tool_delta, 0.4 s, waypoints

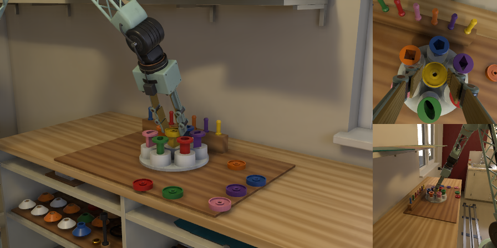R -46 414 1448, 22 90 37, 86 0 -51, 58. Base. Camera 1423, 0 27 96, 100 0 0

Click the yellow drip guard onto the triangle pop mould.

R502499497499499499490 B500500500
